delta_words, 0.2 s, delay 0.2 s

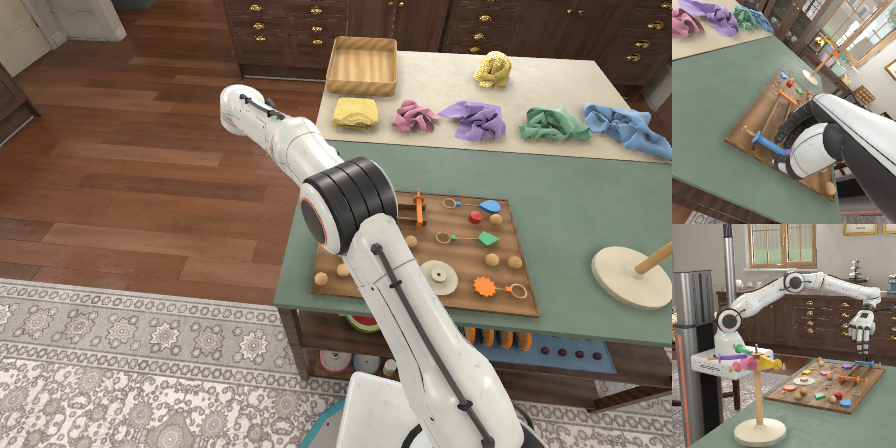R -32 640 611, 12 99 -3, 99 -12 -12, 20, tips 21 46 177, 34 87 178, 9 87 178, -14 57 94, -31 55 85. Base. Camera 1513, 0 79 61, 100 0 0

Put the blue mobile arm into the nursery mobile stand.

R left 2 down 5 away 3 tipleft 1 open 1t500500500i500500501r500500500l500500500 B500500500
